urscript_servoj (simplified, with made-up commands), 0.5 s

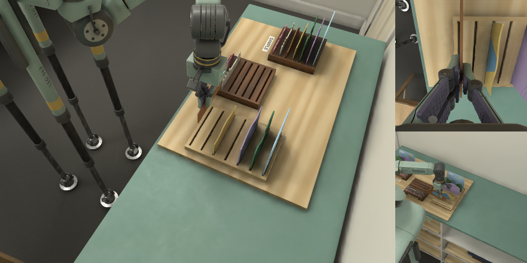R joints -52 109 77 122 67 90 25, 602 -87 135, 1 0 -100, 99 -12 1, 2. Torso joints 619. Base. Camera 763 -622 794, -19 54 -82, 95 33 0
servoj([-0.9155, 1.9072, 1.3382, 2.1300, 1.1686, 1.5753, 0.4391])
rq_move(251)
set_torso([0.619])
set_base([0.000, 0.000, 0.0000])

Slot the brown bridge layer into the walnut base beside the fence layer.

servoj([-1.1590, 1.8382, 1.3144, 2.0602, 1.2166, 1.6617, 0.7431])
rq_move(255)
